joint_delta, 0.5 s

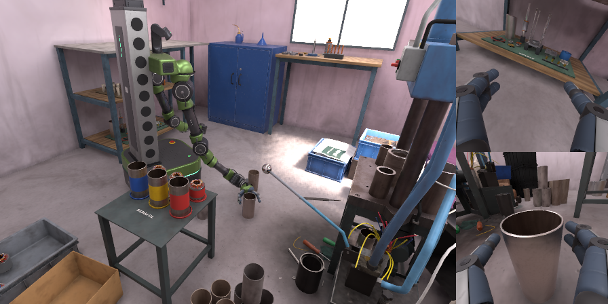R joints 33 9 40 -117 -57 -129, 301 -630 116, -52 -85 -9, -85 52 0, 105, tips 0 -62 145, 12 61 146, -12 61 147. L joints 7 14 57 -90 -82 -144, 433 488 211, -60 77 -22, 75 63 19, 106, tips 0 62 145, 12 -61 147, -12 -61 146. Torso joints 10. Base. Camera -633 -1593 1119, 55 71 -45, 80 -60 4

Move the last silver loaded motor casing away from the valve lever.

R383489740796349266501t500500500i500500500m500500500 L500500500500500500501t500500500i500500500m500500500
